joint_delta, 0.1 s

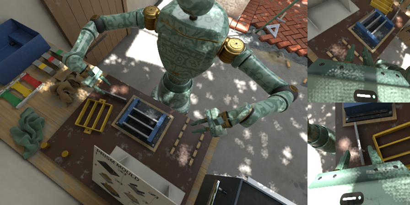R joints 97 57 -84 78 -86 99 -109, 554 -282 99, -8 61 -79, 99 13 0, 54. L joints 95 72 -71 111 -93 68 -37, 543 250 193, 42 -60 -68, -82 -57 -1, 24. Torso joints 239. Base. Camera 787 158 815, -38 -19 -91, -50 86 3

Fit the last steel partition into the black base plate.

R495494499497500497497470 L500500500499500500500500 B500500500
